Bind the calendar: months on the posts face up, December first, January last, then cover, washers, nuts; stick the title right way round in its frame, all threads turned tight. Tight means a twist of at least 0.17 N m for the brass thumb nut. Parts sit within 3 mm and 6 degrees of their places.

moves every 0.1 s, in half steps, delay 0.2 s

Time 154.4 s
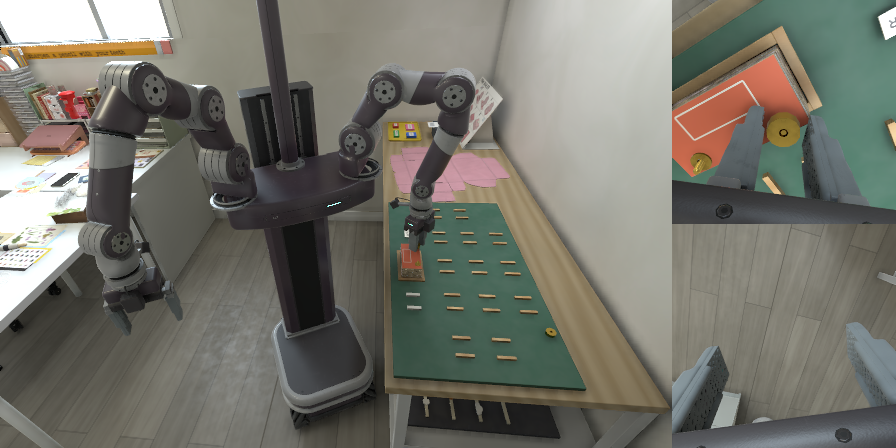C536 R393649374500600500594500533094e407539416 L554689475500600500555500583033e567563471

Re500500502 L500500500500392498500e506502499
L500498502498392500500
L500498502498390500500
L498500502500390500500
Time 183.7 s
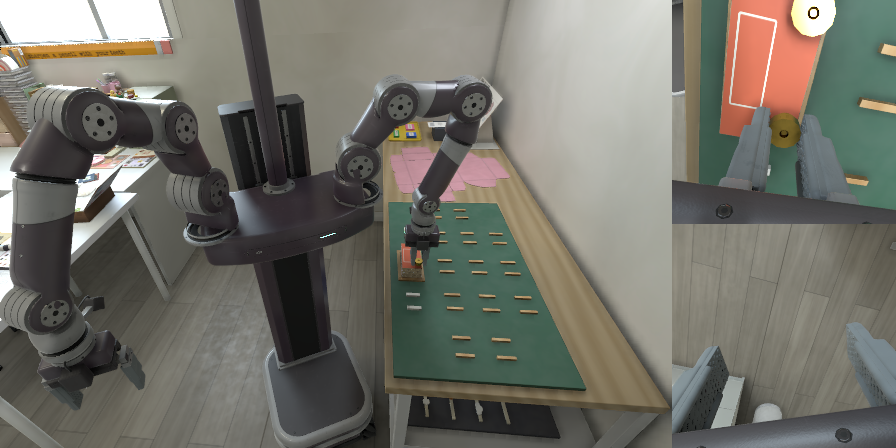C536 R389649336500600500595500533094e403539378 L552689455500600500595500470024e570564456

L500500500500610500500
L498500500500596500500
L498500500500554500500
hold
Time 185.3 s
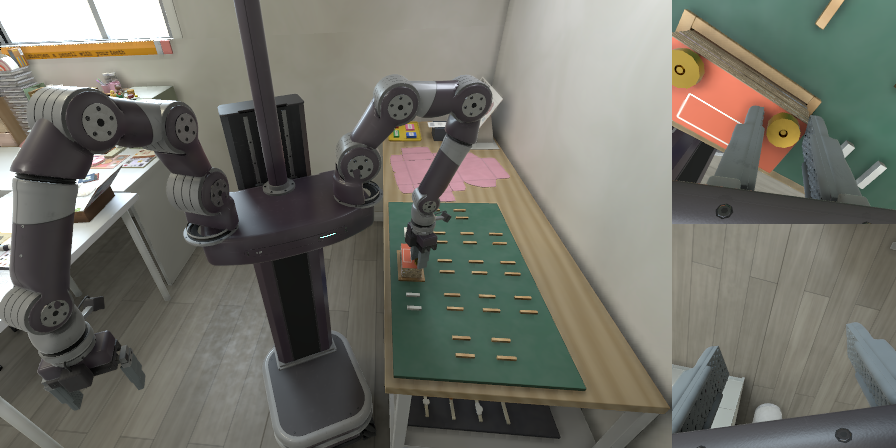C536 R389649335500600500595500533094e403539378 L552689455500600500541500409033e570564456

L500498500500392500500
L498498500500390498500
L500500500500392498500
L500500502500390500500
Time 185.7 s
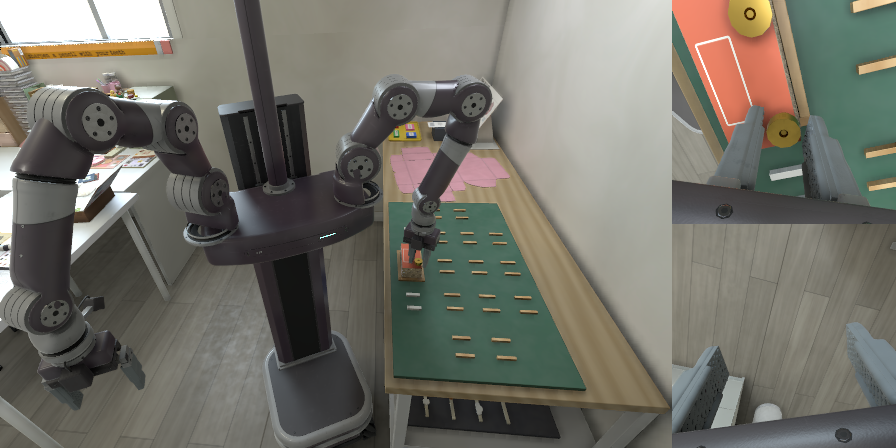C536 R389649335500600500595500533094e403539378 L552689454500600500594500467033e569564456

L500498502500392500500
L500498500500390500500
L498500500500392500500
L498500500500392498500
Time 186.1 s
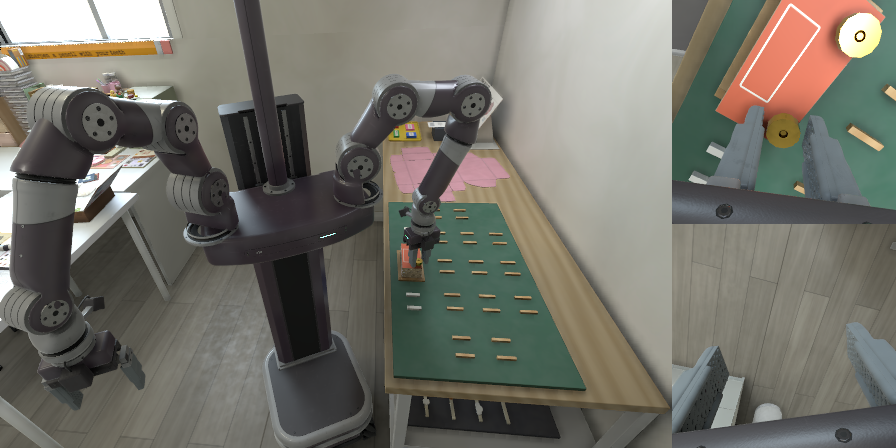C536 R389649336500600500595500533094e403539378 L552689455500600500588500548033e569563456

L500498500500390498500
L500498500500392500500
L498498500500390500500
L498500500500392498500
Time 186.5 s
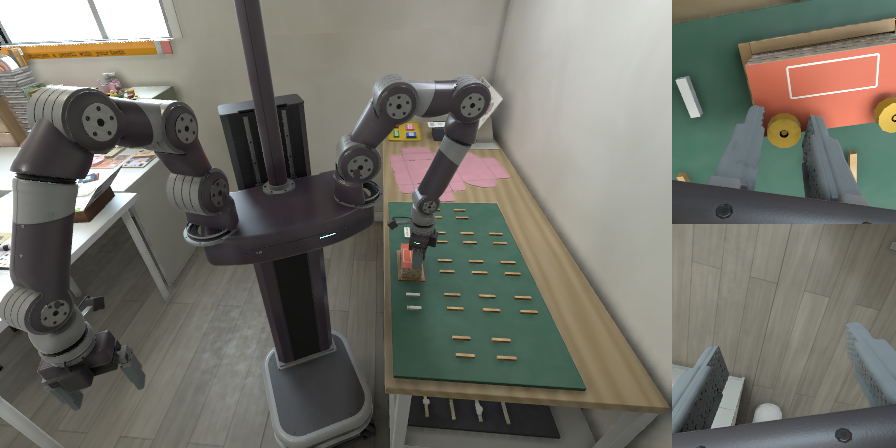C536 R389649335500600500595500533094e403539378 L552689454500600501523499597033e569563456

L500500502500390498500
L500498502498392498500
L500498500498392498500
L500500500500390500500
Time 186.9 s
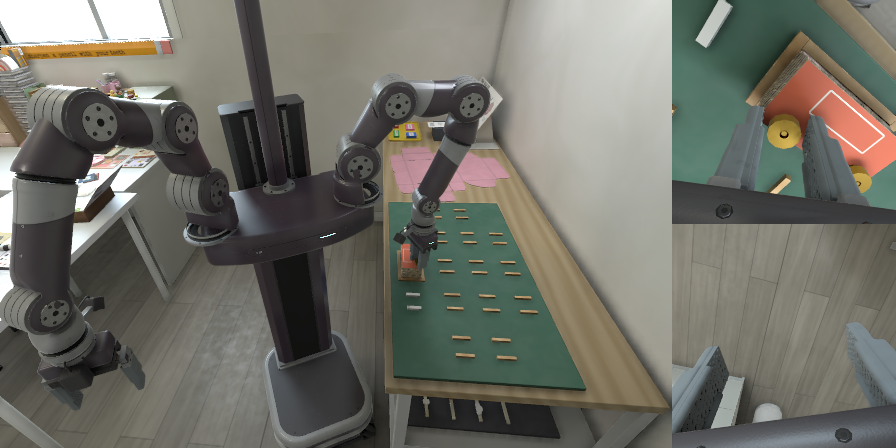C536 R389649335500600500595500533094e403539378 L552689455500600501444500583033e568563456

L498500500500390500500
L498498500500390498500
L500498500500392498500
L500498500500392500500
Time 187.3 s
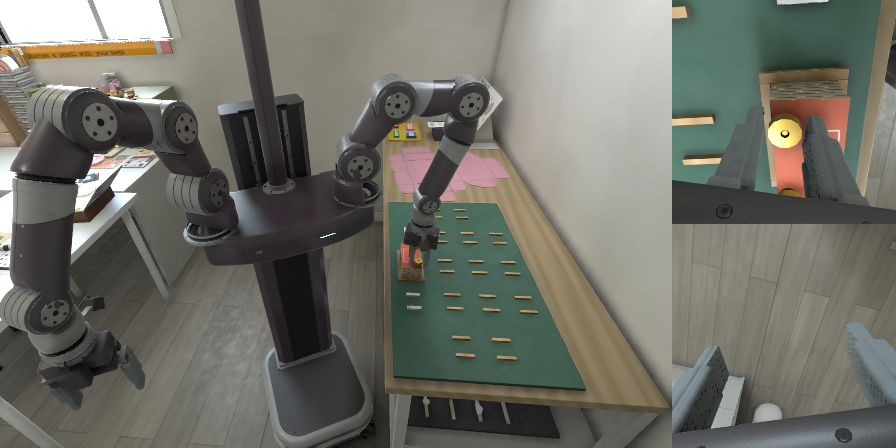C536 R389649335500600500595500533094e403539378 L552689454500600500401500514033e568563456

L498500500500390500500
L498500502500392498500
L500498502500390498500
L500498500500390500500
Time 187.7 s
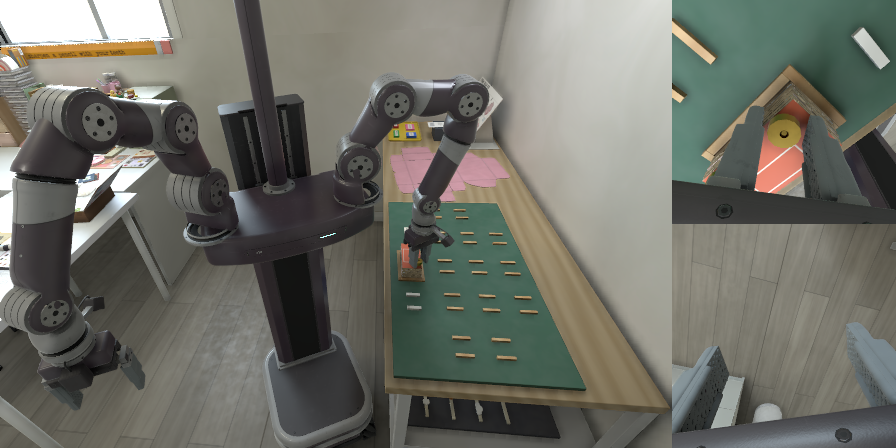C536 R389649335500600500595500533094e403539378 L552689454500600500423500437033e567563456

L498500500500412500500
L500500500500456498500
hold
hold
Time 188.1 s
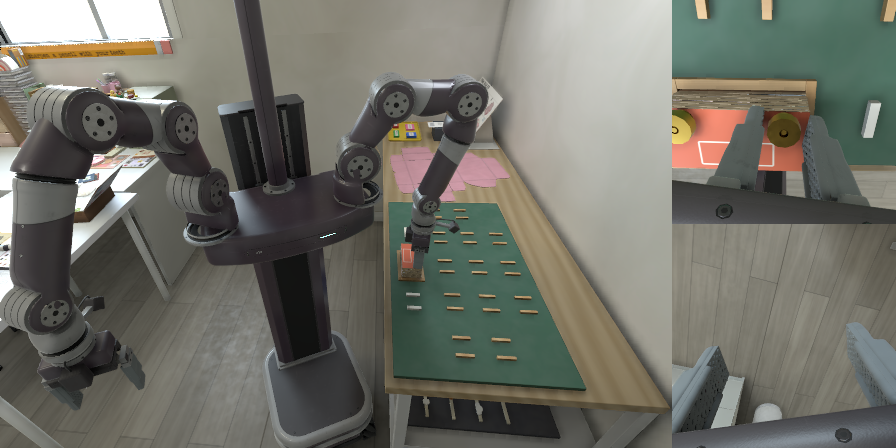C536 R389649335500600500595500533094e403539378 L552689455500600500482500402033e567563456

L498498500500500500487
hold
hold
hold
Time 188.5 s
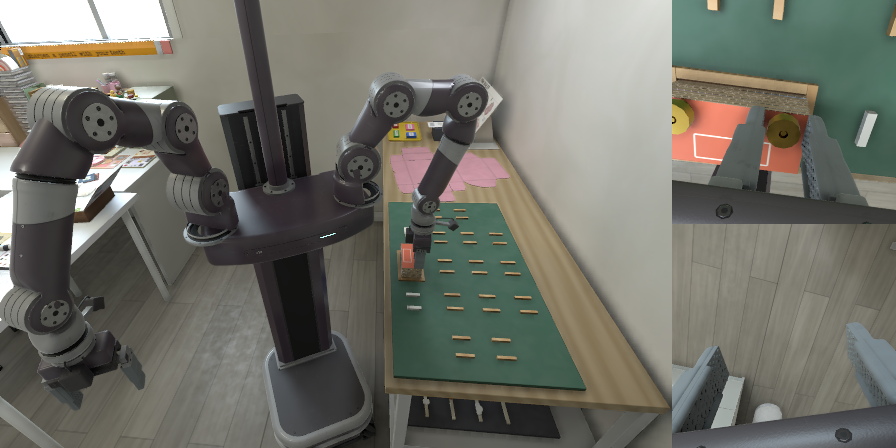C536 R389649336500600500595500533094e403539378 L552689454501600500484500401023e567563456

L498500500500522500500
L498500500500566502500
L498500500500596502500
L500498500500606500500
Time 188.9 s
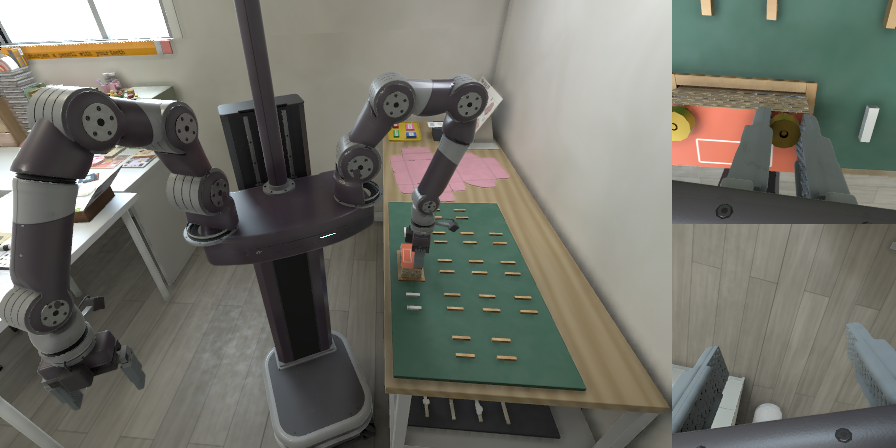C536 R389649336500600500595500533094e403539378 L552689454500600500462500408023e567563456

L500498502500610500500
L500500502500610500500
L500498500500610502500
L500498500500608502500
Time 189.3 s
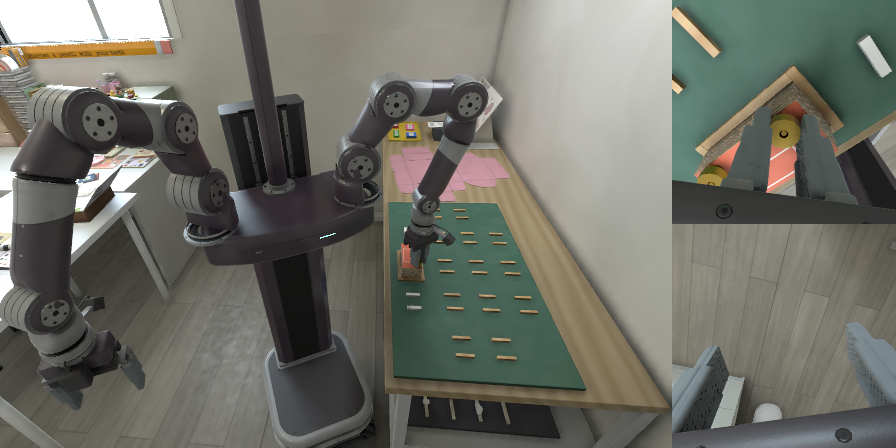C536 R389649335500600500595500533094e403539378 L552689455500600500406500465023e567563456

L500500500500608500500
L500500502500610500500
L500498502500610500500
L500498500500608500500
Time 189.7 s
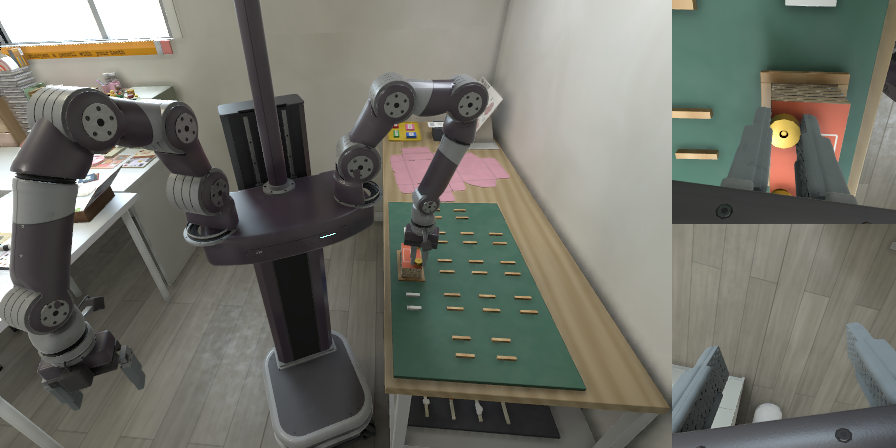C536 R389649335500600500595500533094e403539378 L552689454500600500411500546023e567563456

L498500500500608500500
L498500500502610502500
L498498500502610502500
L498498500500608502500
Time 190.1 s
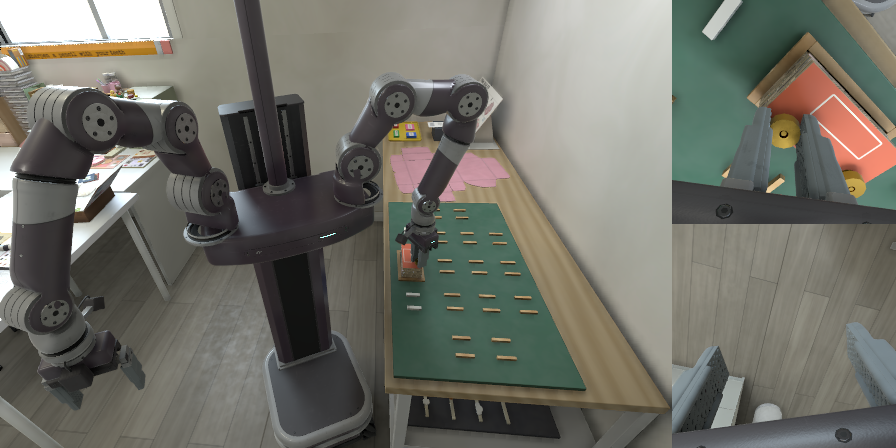C536 R389649336500600500595500533094e403539378 L552689454500600500474500597023e567563456

L500500502500608500500
L500500502500608500500
L500498500502608500500
L500498500502610500500
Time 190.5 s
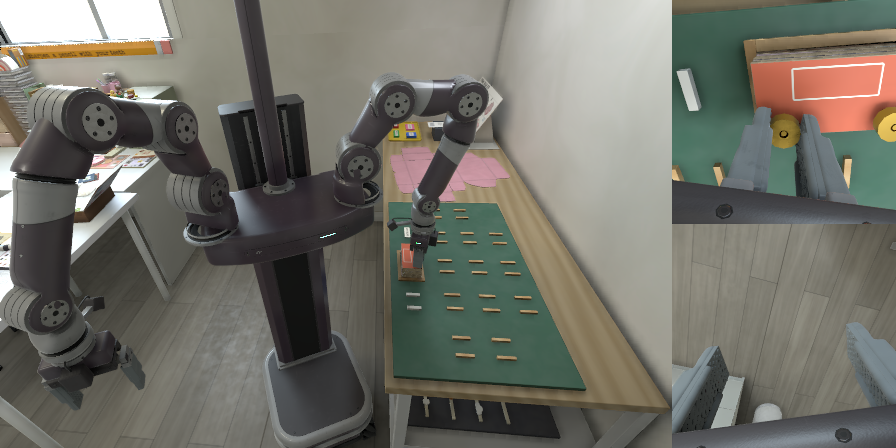C536 R389649335500600500595500533094e403539378 L552689455500600499553500585023e568563457

L500500500502610502500
L500500500500610502500
L498498500500608500500
L498498500500610500500
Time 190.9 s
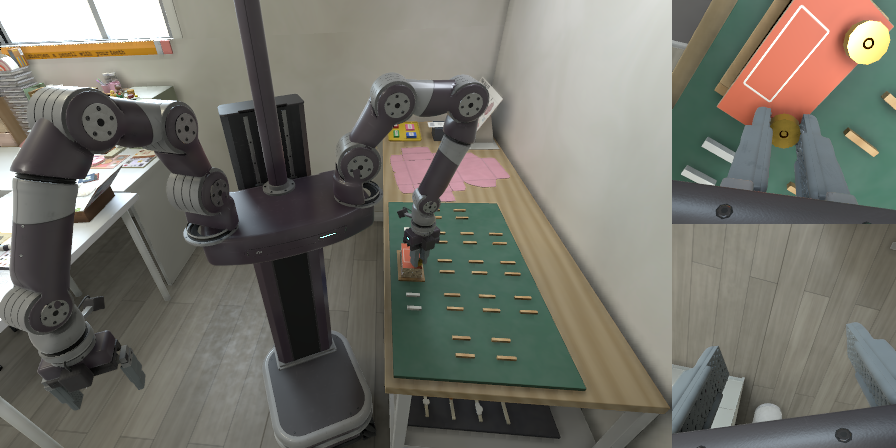C536 R389649336500600500595500533094e403539378 L552689455500600500598500517023e568563456

L500500500500610500500
L500498500500608500500
L500498500500608500500
L500500500500610500500
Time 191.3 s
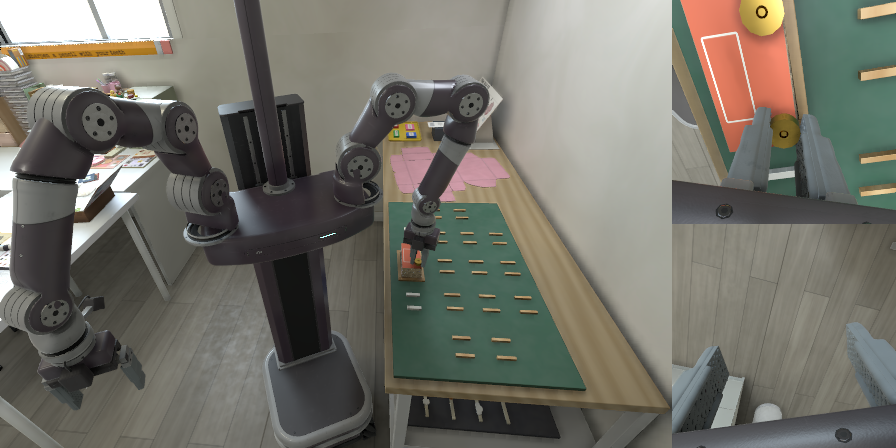C536 R389649336500600500595500533094e403539378 L552689455500600500579500438023e568563456

L498500500500588500500
L498498500500546500500
hold
hold
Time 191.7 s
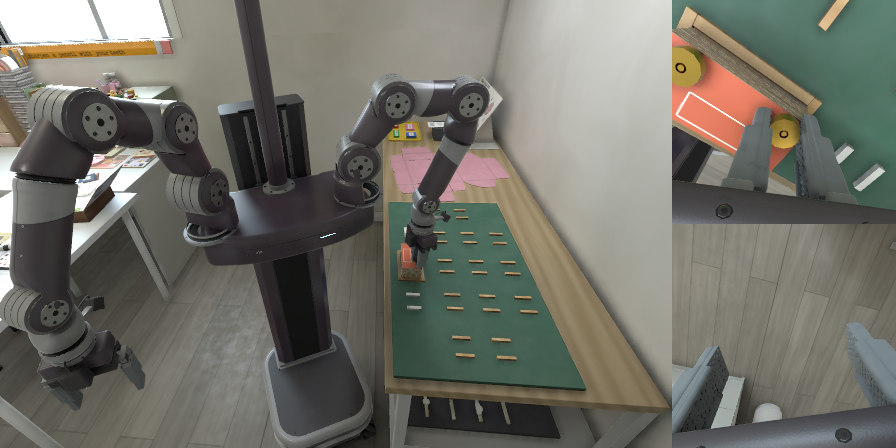C536 R389649336500600500595500533094e403539378 L552689454500600500529500404023e568564456

hold
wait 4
L498498500500500500510
hold
L500498500
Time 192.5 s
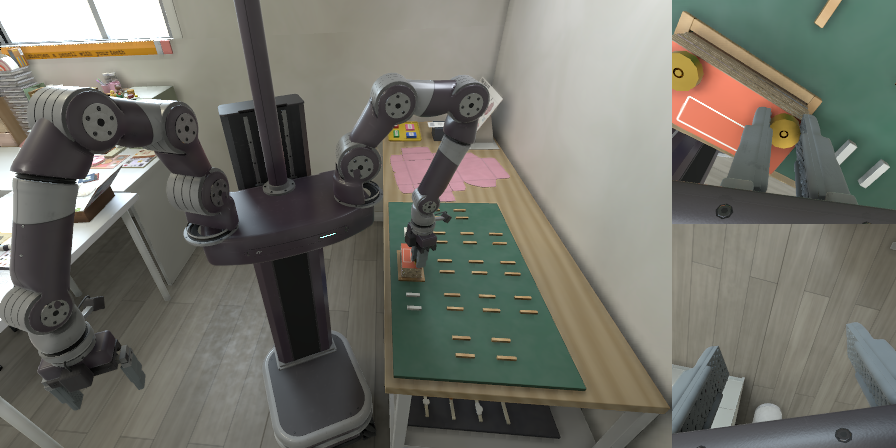C536 R389649336500600500595500533094e403539378 L552689454500600500529500404026e568564456

hold
L500498500500480500500
L500498500500436500500
L498500500500402500500
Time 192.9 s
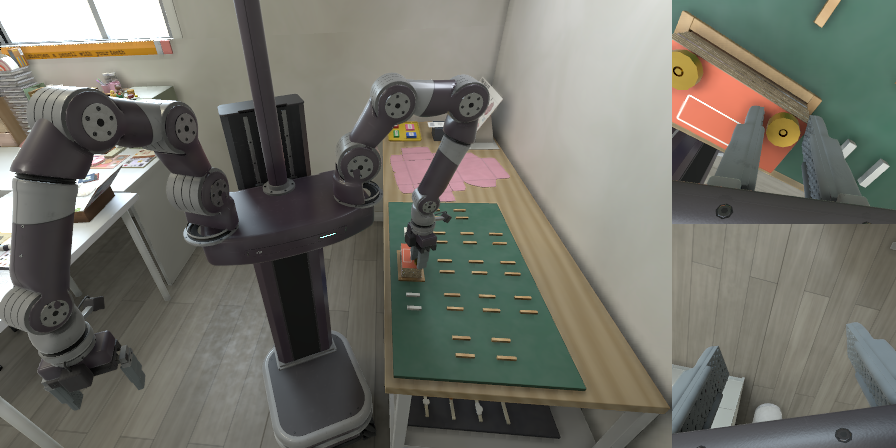C536 R389649335500600500595500533094e403539378 L552689454500600500535500406033e568563456

L498500500500392500500
L500498500500392498500
L500498502500392498500
L498500502500390500500
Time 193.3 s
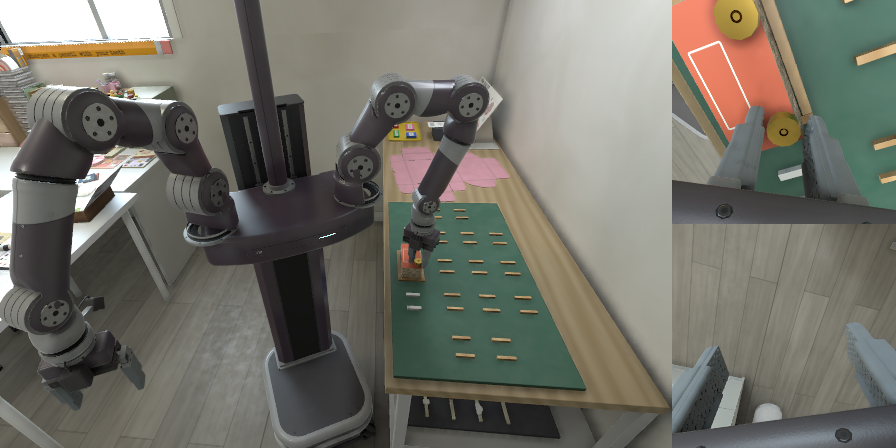C536 R389649335500600500595500533094e403539378 L552689454500600500590500457033e568563456

L500500500500390500500
L500498500500390500500
L500498500500390500500
L498498500500390500500
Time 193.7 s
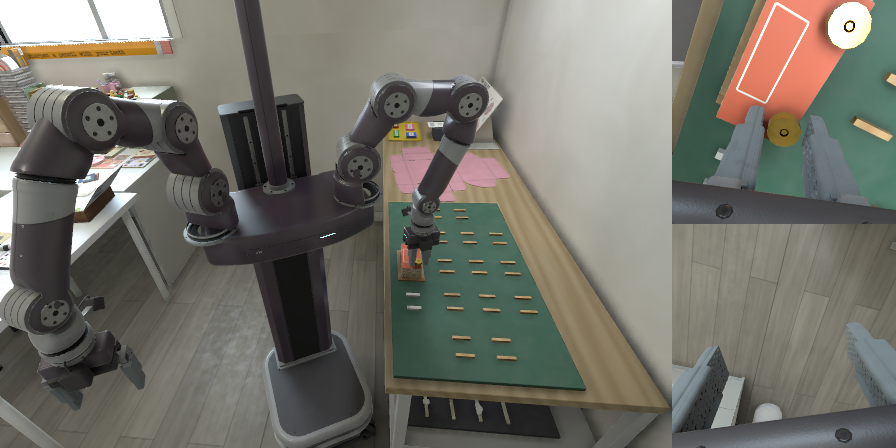C536 R389649335500600500595500533094e403539378 L552689454500600500592500538033e567563456

L498500500500390498500
L500500500500392498500
L500498500500390500500
L498498502500390500500
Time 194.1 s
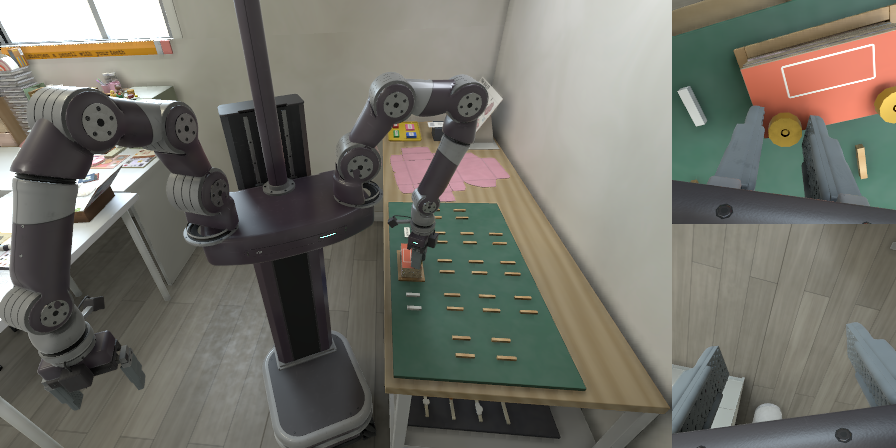C536 R389649335500600500595500533094e403539378 L552689454500600500534499594033e567563455

L500500502500392498500
L500500500500392498500
L500498500500390498500
L500498500500390498500
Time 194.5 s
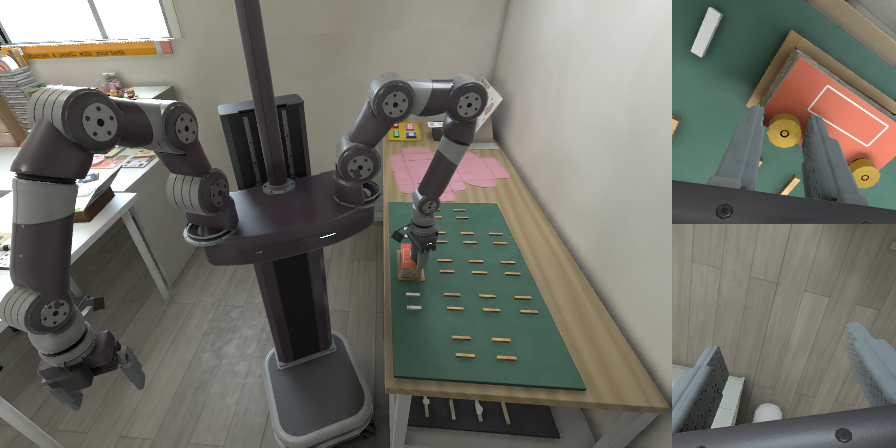C536 R389649335500600500595500533094e403539378 L552689454500600501453499588033e567563455

L500498500498390498500
L498500502498390498500
L498500502500390500500
L498498500500392500500
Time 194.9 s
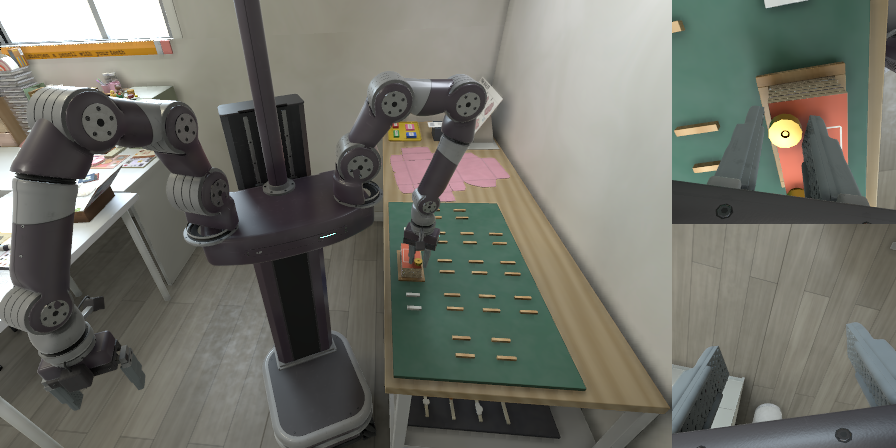C536 R389649335500600500595500533094e403539378 L552689454500600500403500524033e566563456

L500498500500392500500
L498500500500390500500
L498500500500390498500
L500498500500392498500
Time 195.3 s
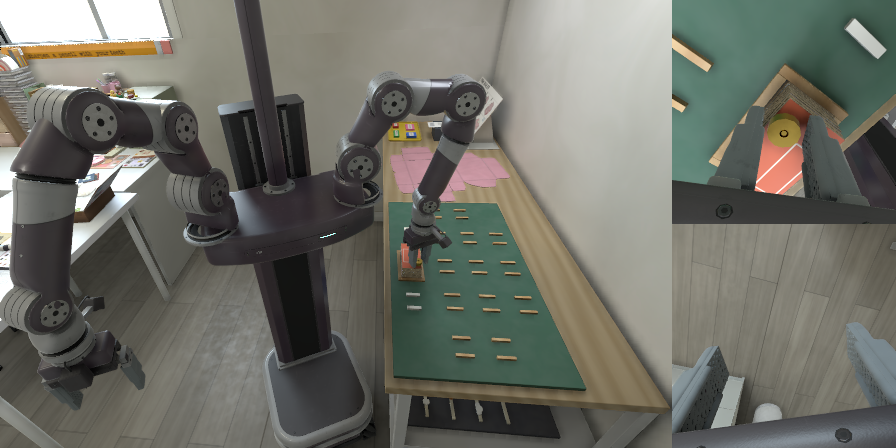C536 R389649335500600500595500533094e403539378 L552689454500600500417500445033e566563456

L500498500500392498500
L500498500500412500500
L500500502500454500500
L500500502
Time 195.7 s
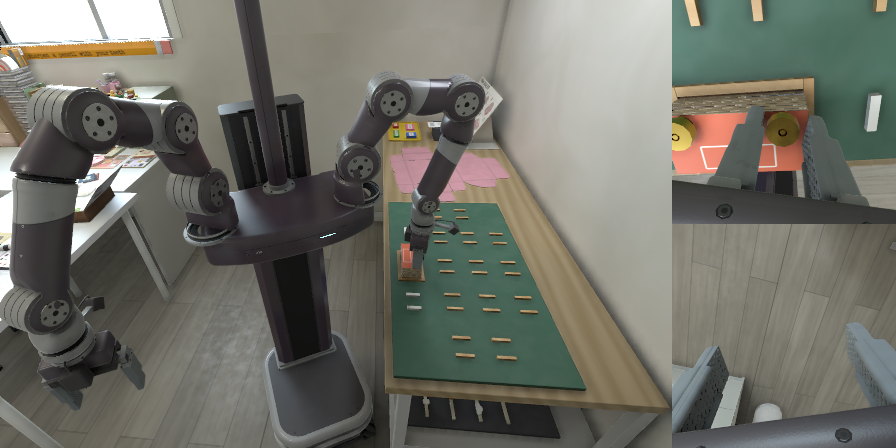C536 R389649336500600500595500533094e403539378 L552689454500600500479500402033e566563456

hold
L500498500500502500484
hold
hold
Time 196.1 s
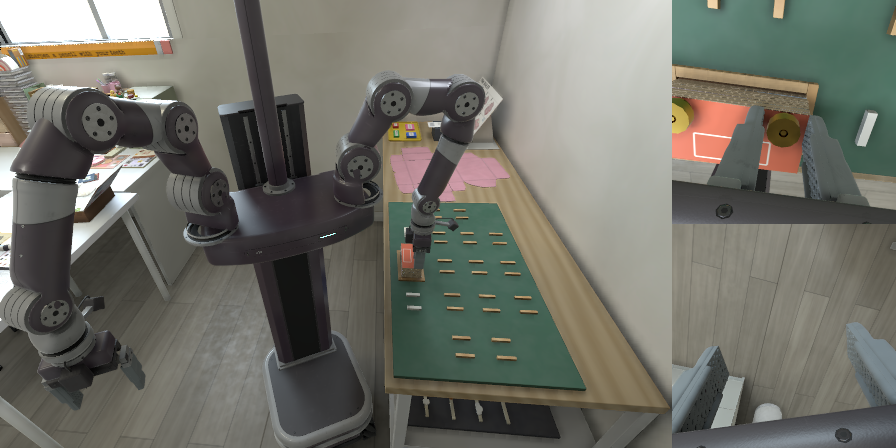C536 R389649336500600500595500533094e403539378 L552689454500600500484500401024e566563456

hold
L498498500500520500500
L498498500500562500490
L500500500500596500500
L500500500500606502500
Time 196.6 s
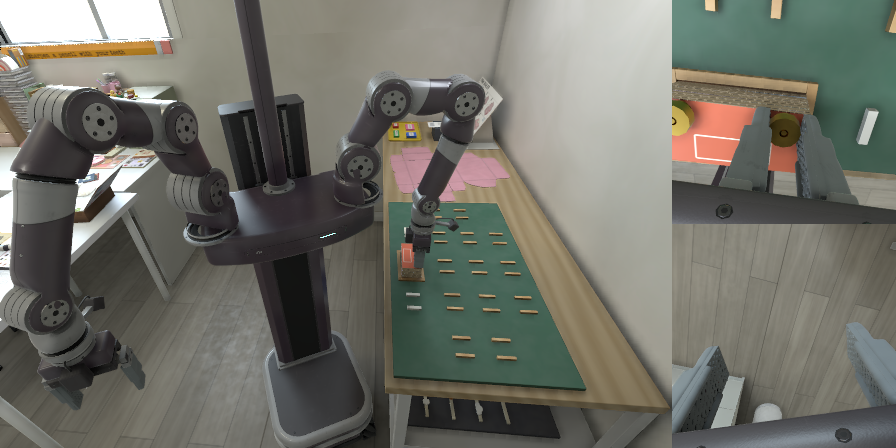C536 R389649336500600500595500533094e403539378 L552689455500600500472500404024e566563456

L500498500500606500500
L498500500500608500500
L500500500500608500500
L500498500500606502500
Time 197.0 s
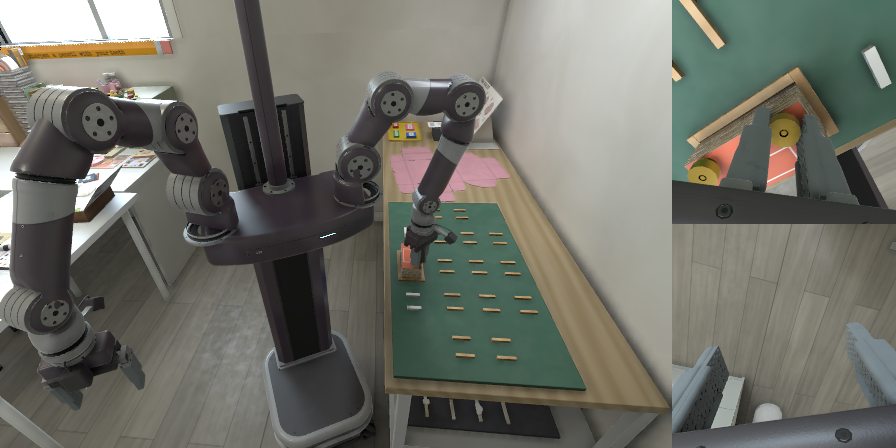C536 R389649336500600500595500533094e403539378 L552689454500600500411500454024e566563456

L500498500500608500500
L500500500500606500500
L498500500500608500500
L498498500500608500500
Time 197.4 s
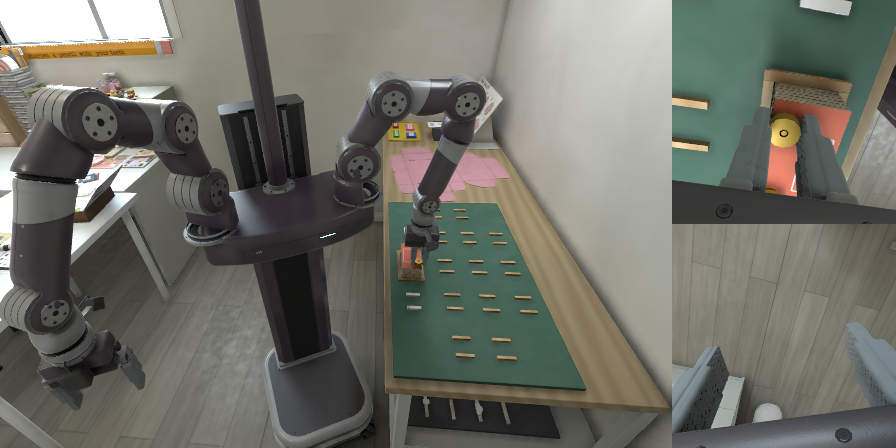C536 R389649336500600500595500533094e403539378 L552689454500600500406500533024e566563456

L498500500500606500500
L500500500500606502500
L500500500500610502500
L500498500500610500500
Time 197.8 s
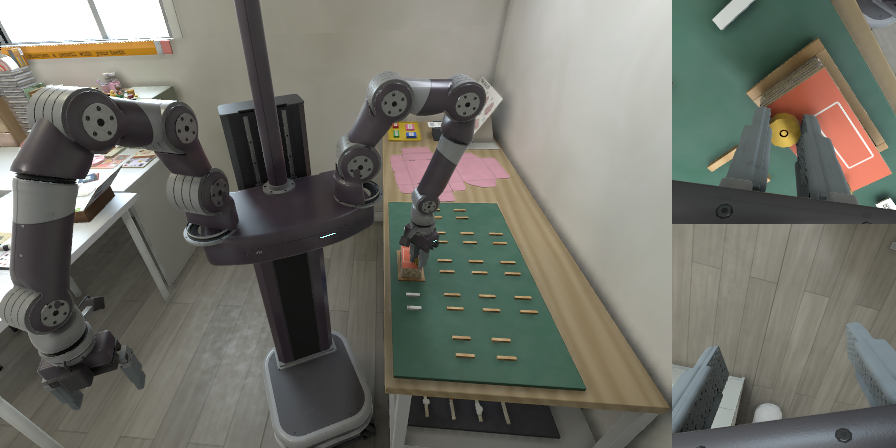C536 R389649336500600500595500533094e403539378 L552689454500600500458500591024e566563456

L500498500500608500500
L500500500500608500500
L500500500500594500500
L500498500500564500500
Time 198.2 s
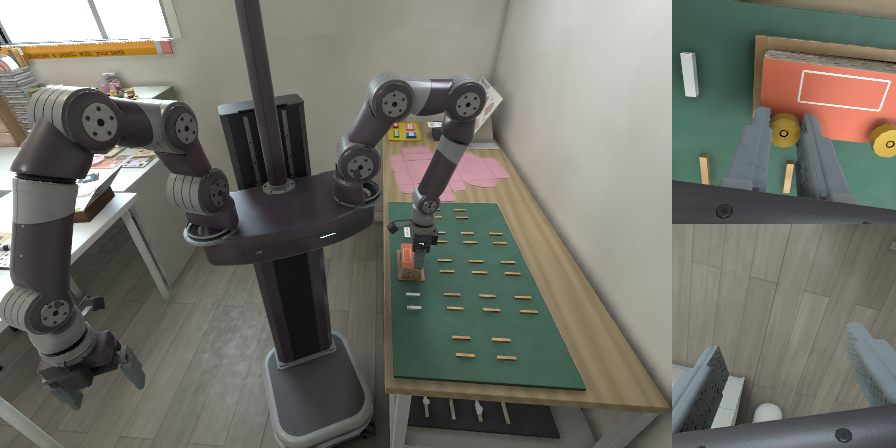C536 R389649336500600500595500533094e403539378 L552689455500600500539500592024e566563456

L500498500500544500500
L500498500500538500500
L500498500500538498500
L500498500500536498500
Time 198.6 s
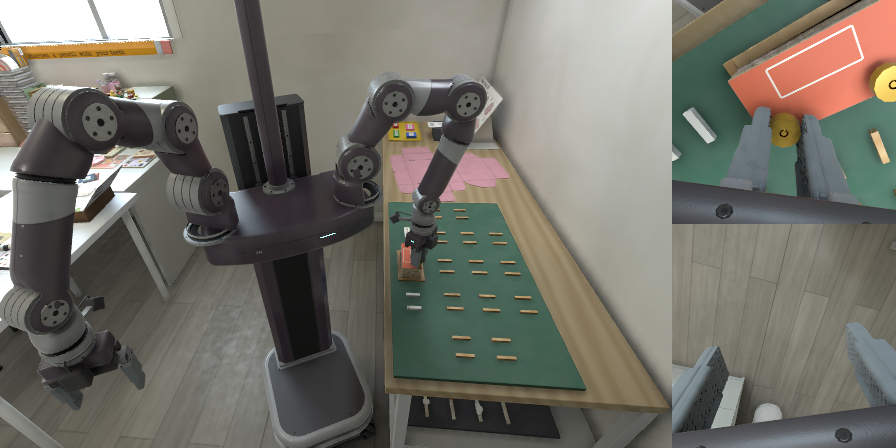C536 R389649336500600500595500533094e403539378 L552689455500600500576500565024e566563456

L500500500500532500500
L500500500500526500500
L500498500500522500500
L500498500500520500500
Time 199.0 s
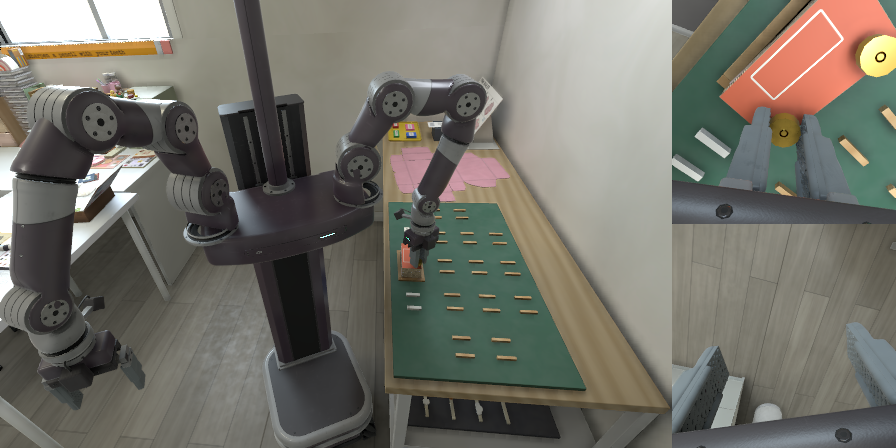C536 R389649336500600500595500533094e403539378 L552689455500600500589500545024e567563456

L500498500500518500500
L500498500500518500500
L500498500500518498500
L500498500500518498500
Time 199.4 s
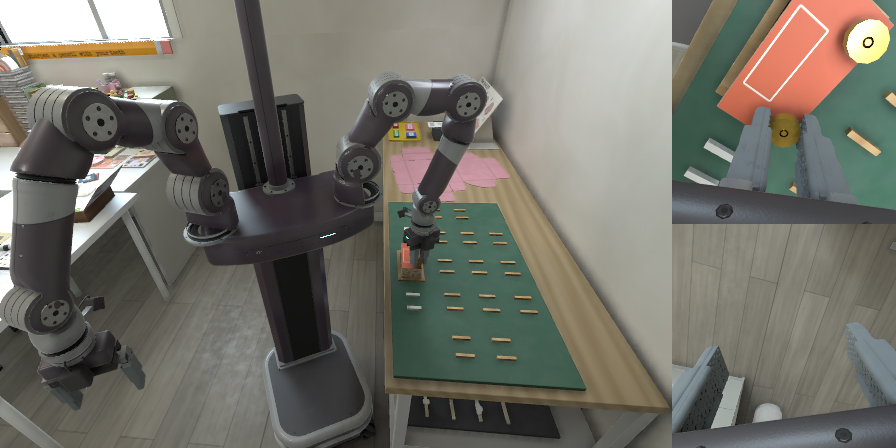C536 R389649336500600500595500533094e403539378 L552689455500600500595500532024e567563456

L500500500500520500500
L500500500500520500500
L500498500500518500500
L498498500502518500500
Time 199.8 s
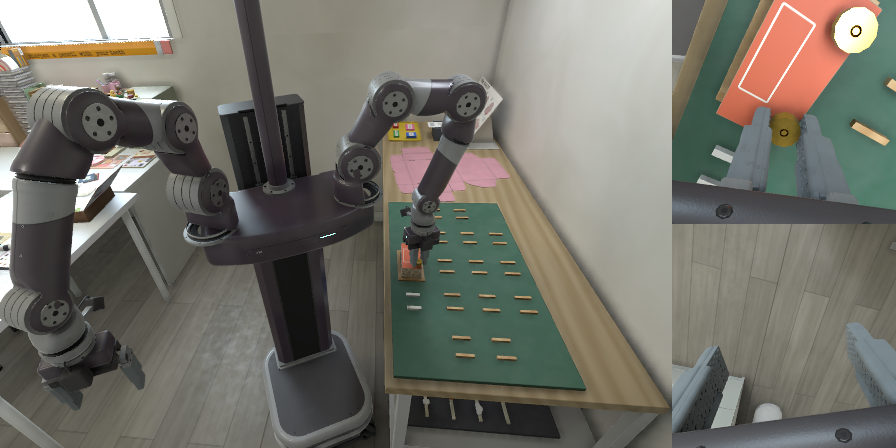C536 R389649335500600500595500533094e403539378 L552689454500600500598500519023e567563456

L498498500502524500500
L500498500500536500500
L500500500500546500500
L500500502500552500500
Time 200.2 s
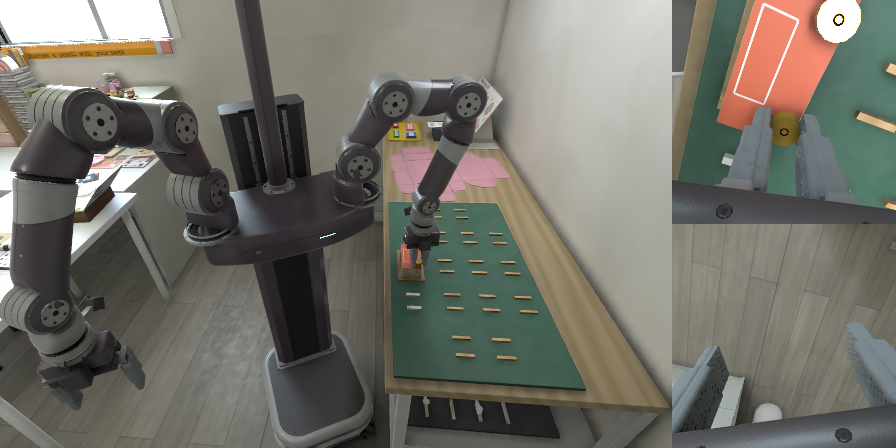C536 R389649335500600500595500533094e403539378 L552689454500600501600500502023e567563455

L500498502500548500500
L500498500500532500500
L500498500500522500500
L500498500500500500500
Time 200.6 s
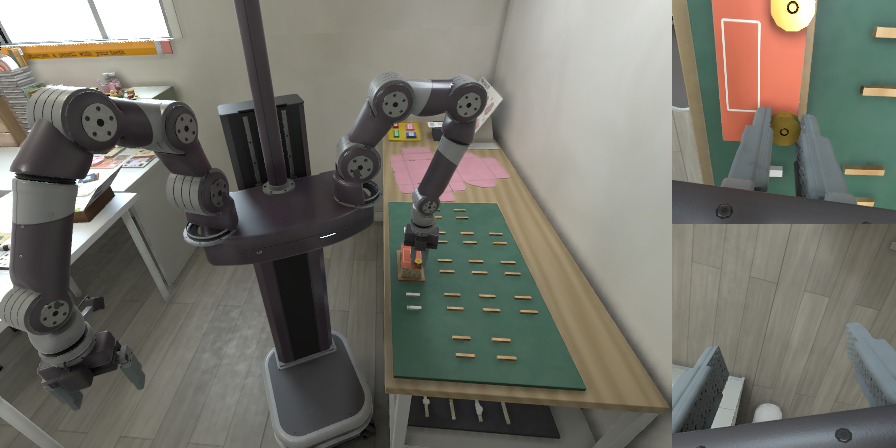C536 R389649335500600500595500533094e403539378 L552689454500600500595500469022e567563456

hold
hold
hold
hold
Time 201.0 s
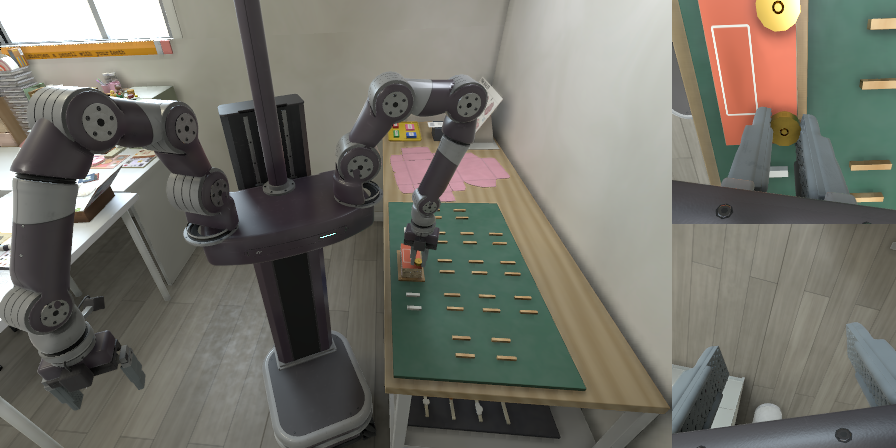C536 R389649336500600500595500533094e403539378 L552689454500600500595500468022e567563455

L498498500500500500515
hold
hold
L500490502500498500500
L500476502500494500500
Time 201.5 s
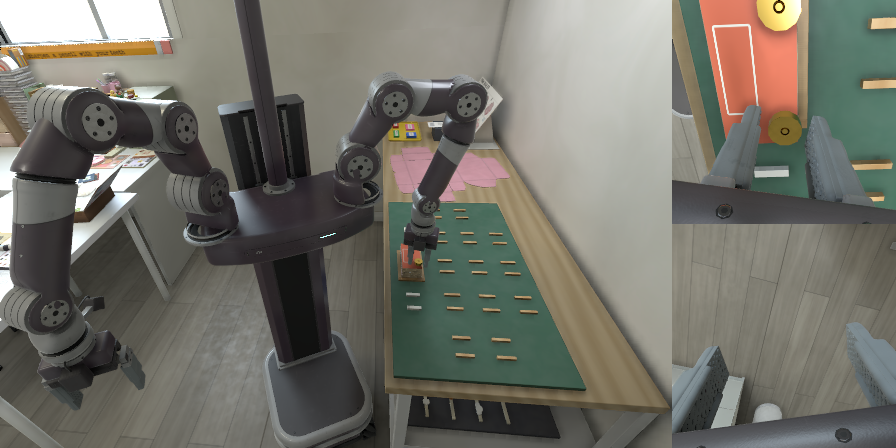C536 R389649335500600500595500533094e403539378 L552689454500600500595500468037e567563455

L501474524500476500500
L503482561500452500500
L506492581498442500500
L506498581500444500500
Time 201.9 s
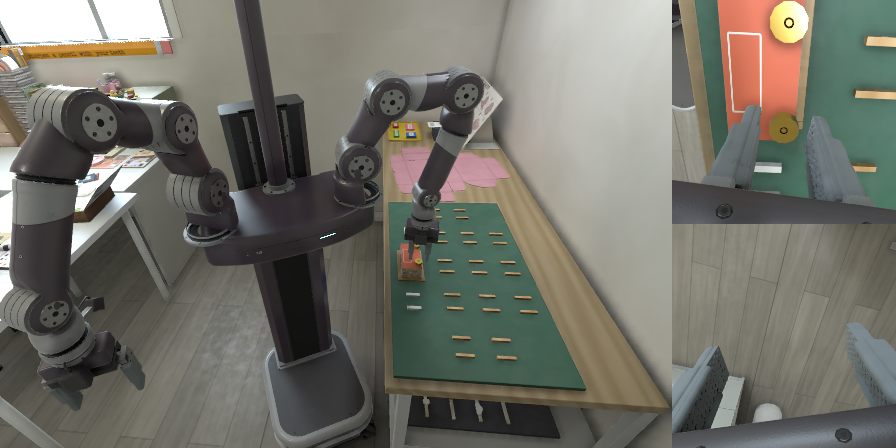C536 R389649335500600500595500533094e403539378 L553684460500600500599500486037e564558463

L504500563500458500500
L503500540502474500500
L502500520502488500500
hold
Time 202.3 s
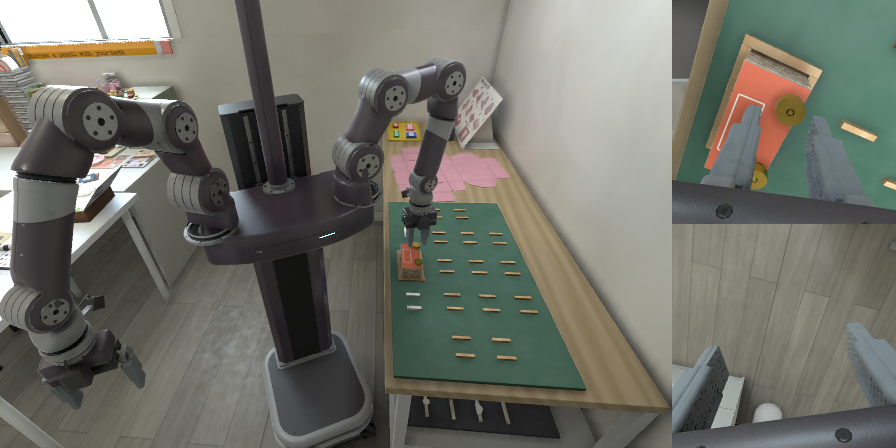C536 R389649336500600499595500533094e403539378 L554684474500600499598500518037e559557477

hold
hold
hold
hold
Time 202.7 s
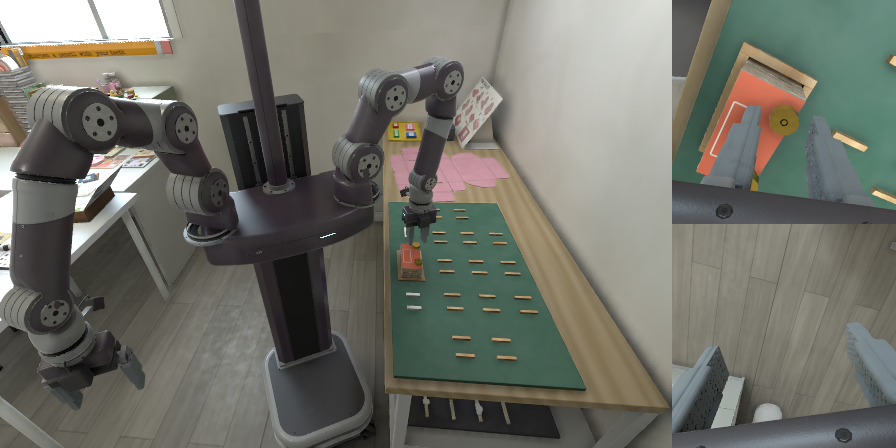C536 R389649336500600500595500533094e403539378 L554684475500600500598500520037e559557478

hold
hold
L500500500
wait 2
L500500500
L500508500
L500516498
L502518498
L502516500
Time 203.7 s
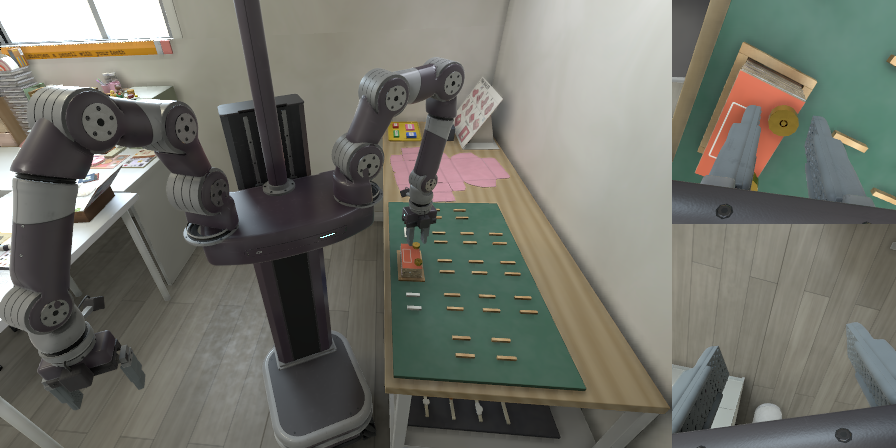C536 R389649336500600500595500533094e403539378 L554686474500600500598500520037e560560478

hold
L498502502500498500500
L498500500500498500479
L500498500500500500500
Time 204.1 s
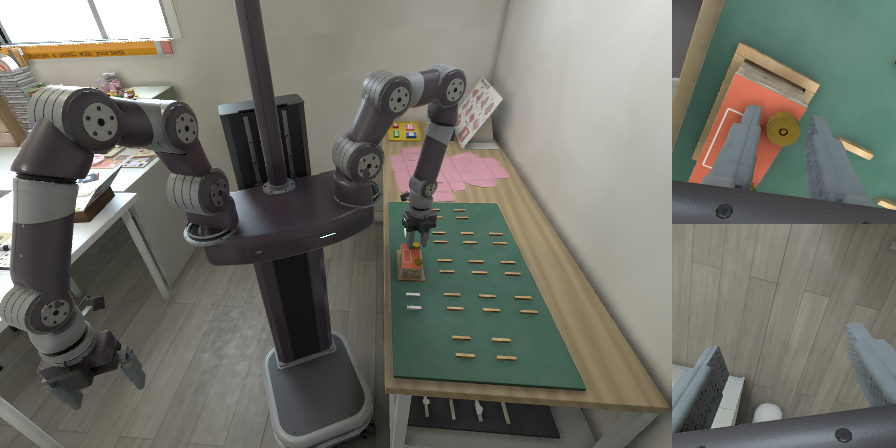C536 R389649336500600500595500533094e403539378 L555689474500600500598500520037e561562478

L500498500
hold
L500498500500504500491
L500498500500520500500
